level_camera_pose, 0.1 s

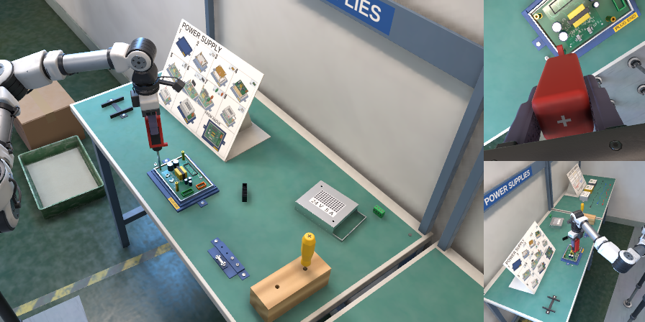R -242 895 1063, 1 100 0, 21 0 -98, 42. Base. Camera 1094, 0 70 72, 100 0 0
R439724516501600500521500402042 B500500500

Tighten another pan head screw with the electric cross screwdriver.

R440725516500600500521500402032
